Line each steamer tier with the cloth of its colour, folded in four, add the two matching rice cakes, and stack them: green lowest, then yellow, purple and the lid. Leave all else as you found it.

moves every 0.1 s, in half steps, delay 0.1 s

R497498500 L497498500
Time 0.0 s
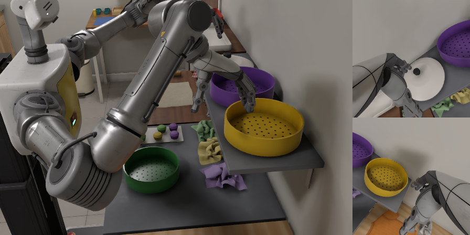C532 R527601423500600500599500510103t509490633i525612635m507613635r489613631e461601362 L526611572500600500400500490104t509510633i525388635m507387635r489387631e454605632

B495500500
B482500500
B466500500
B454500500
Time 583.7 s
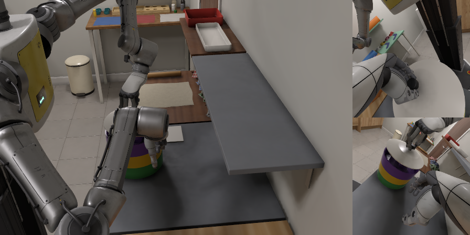C532 R481676468500600500498500600059t512513634i526588635m507589635r489543571e451645365 L456668527500600500544500590024t515470634i526430635m506431635r488453560e440568613

Lt497480494
L499498499t497480494
Lt497480494
Lt497480494
Lt497480494
L497498500t497480494
Lt497480494
L497504500t497480494
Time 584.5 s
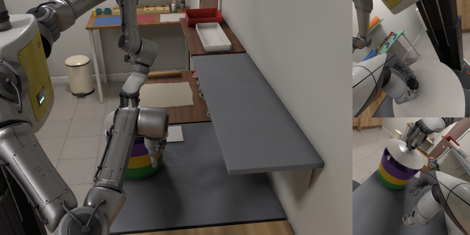C532 R481676468500600500498500600059t512513634i526588635m507589635r489543571e451645365 L456668526500600500544500590024t515470634i526430635m506431635r488453560e440568613

L497508497t497480494
L497512494t497480494m500507498
L497512494t497480494
L497512497t497480494
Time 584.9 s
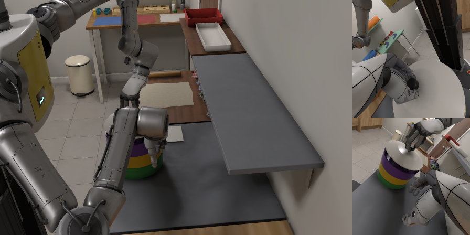C532 R481676468500600500498500600059t512513634i526588635m507589635r489543571e451645365 L456670526500600500544500590024t515470634i526430635m506431635r488453560e441569613

L497510497t497480493
Lt497480494
L496500498t497480494
Lt496480494
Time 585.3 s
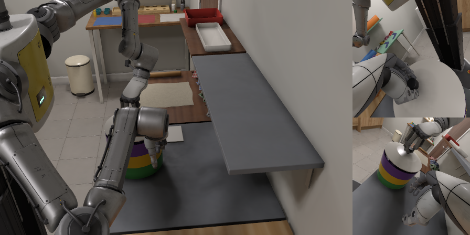C532 R481676468500600500498500600059t512513634i526588635m507589635r489543571e451645365 L456672526500600500544500590024t515470634i526430635m506430635r488453560e443571612

Lt496480494
Lt496480494
L497500500t496480494
L497504500t496480494
L499506499t496480494
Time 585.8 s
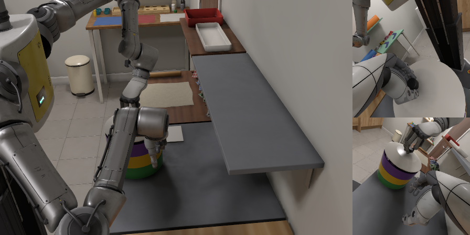C532 R481676468500600500498500600059t512513634i526588635m507589635r489543571e451645365 L456672526500600500544500590024t515470634i526430635m506431635r488453560e443571612

L499506499t496480494
L496506498t496480494
L496506498t496480494
L496506498t496480494
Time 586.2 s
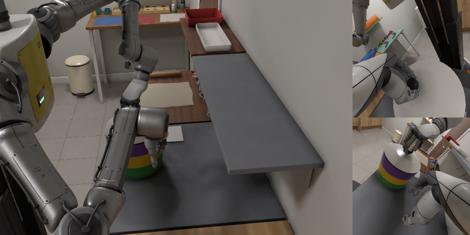C532 R481676468500600500498500600059t512513634i526588635m507589635r489543571e451645365 L456674526500600500544500590024t515470634i526430635m506431635r488453560e443572612

L499504499t496480494
L499502499t496480494
Lt496480494
Lt496480494
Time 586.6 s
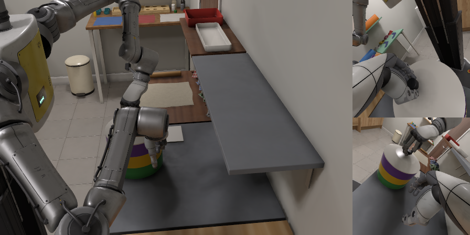C532 R481676468500600500498500600059t512513634i526588635m507589635r489543571e451645365 L456676525500600500544500590024t515470634i526430635m506431635r488453560e444573612

Lt496480494
Lt496480494e504496496
L497498500t495480494
L497500500t495480494
L497502500t495480494
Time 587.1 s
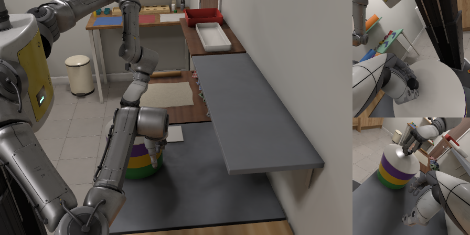C532 R481676468500600500498500600059t512513634i526588635m507589635r489543571e451645365 L456676525500600500544500590024t515470634i526430635m506431635r488453560e444572611

L497502500t495480494
Lt495480494
Lt495480494
Lt495480494
Lt495480494
Lt496485496i499509498m500506498
Lt498495499i500503499m500502499
Lt500501500i500499500m500499500
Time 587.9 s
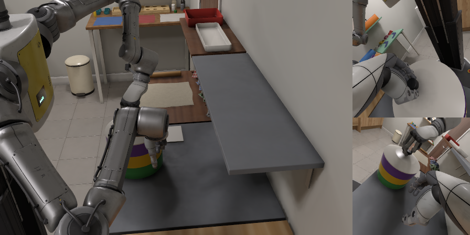C532 R481676468500600500498500600059t512513634i526588635m507589635r489543571e451645365 L456676526500600500544500590024t515471634i526430636m506431635r488453560e444573611

hold
Li499499500m500499500
Lt500501500i500499500m500499500
Lt500502500i500497500m500497500
Lt499507500i500492500m500492500r500501503
Lt499509500i500490500m500489500r501503506
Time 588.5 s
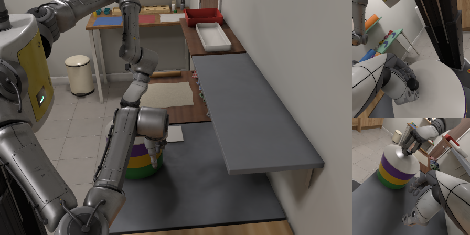C532 R481676468500600500498500600059t512513634i526588635m507589635r489543571e451645365 L456676526500600500544500590030t515474634i526426636m506427635r488453560e444573611

Lt499507500r501503507
Lr501502507
hold
Lr500500503
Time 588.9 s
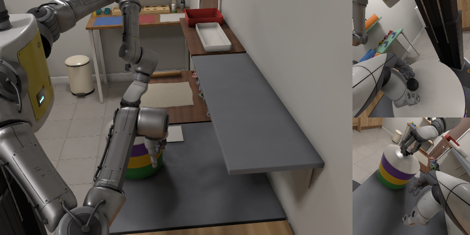C532 R481676468500600500498500600059t512513634i526588635m507589635r489543571e451645365 L456676526500600500544500590048t513481634i526417636m506417635r490457569e444573611

hold
Lr500500501
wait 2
L497480500t500501500i500498500m500498500
L499458501
L499450501t499503500i500496500m500496500
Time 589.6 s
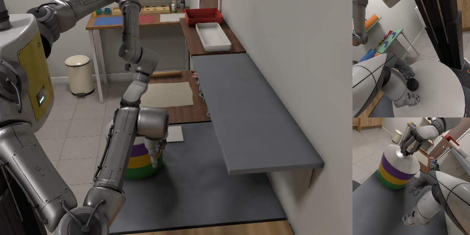C532 R481676468500600500498500600059t512513634i526588635m507589635r489543571e451645365 L456675526500600500544500590048t513482634i526417636m506417635r490457571e444572611

L500454503t500501500i500499500m500499500
L501462504t499504500i500496500m500496500
Rt500499500i500501500m500501500 L503470506t500502500i500499500m500499500e488482505
R499498499t500497500i500503500m500503500 L502480509500492500500t499505500i500496500m500496500e487484504
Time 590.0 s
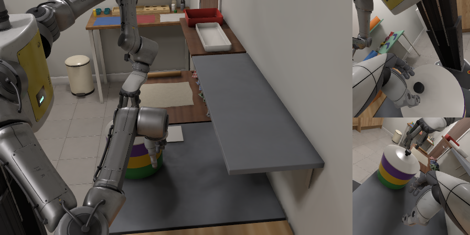C532 R481676468500600500498500600059t512513634i526588635m507589635r489543571e451645365 L456665526500600500544500590054t513484634i526414636m507414635r490457571e439567614

Rt500499500i500501500m500501500 L505486514500486500500t500501500i500499500m500499500
R497496497t499496500i500504500m500504500 L505488523500482500500t499504500i500496500m500496500
R496494496t500499500i500502500m500501500 L503490533500482500500t500501500i500499500m500499500
R496492493t499495500i500505500m500505500 L502492541500482500500t499504500i500496500m500496500
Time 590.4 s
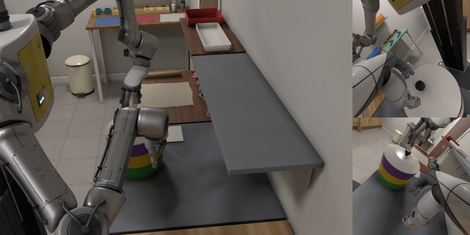C532 R481676468500600500498500600063t512511634i526590635m507591635r489543571e451644365 L458662530500600500537500593060t512487634i526411636m507411635r490457571e435564616

R495490491t500498500i500502500m500502500 L505492547500482500500t500502500i500499500m500499500
R496490490t499495500i500505500m500505500 L507492556500482500500t499505500i500495500m500495500
R496490487t500498500i500502500m500502500 L508492563500482500500t500502500i500498500m500498500
R496488487t499495500i500505500m500505500 L508492571501482501500t499504500i500495500m500495500e442492523
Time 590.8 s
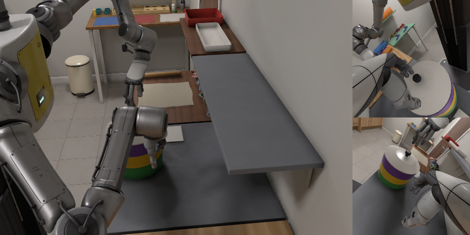C532 R480674466500600500498500600071t511507634i526595636m507595635r489543571e450643363 L459661539500600499524501597067t512491634i526408636m507407635r490457571e423564622

R495488486t500497500i500502500m500503500 L507494577503482500500t500502500i500498500m500498500
R495486486t499494499i500505500m500505500 L509494581501482499500t499505500i500495500m500495500
R495486483t500497499i500503500m500503500 L508494587500484500500t500502500i500498500m500498500
R497484481t499495500i500506500m500505500 L511496595501484501500t499505500i500495500m500495500
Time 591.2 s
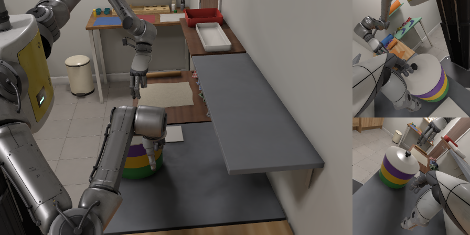C532 R480672464500600500498500600080t511503634i526599636m507599635r489543571e450641360 L461659556500600500511500599075t511495634i526403636m507403635r490457571e410563627

R495484480t500498500i500502500m500502500 L512496600503482500500t500503500i500498500m500498500
R495484480t499496500i500504500m500504500 L512498603503482500500t499506499i500495499m500495500e459498508
R494484481t499494500i500506500m500507500 L510498601501484501500t499507499i500493499m500493500e471496504
R495488486t499492499i500507500m500509500 L507498564500490500500t498510499i499494500m500490500
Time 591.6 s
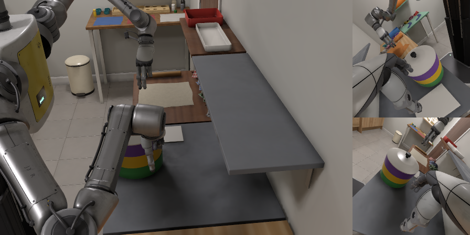C532 R479669460500600500498500600089t510498634i526604636m507604635r489543571e448638357 L464659577500600500498500600084t510499634i526399636m507399635r490457571e398564630

Rt499494499i500506499 L502498523t499508499i500492500m500491500
L500498500503500500500t499505500
Li500496499
Li500499500
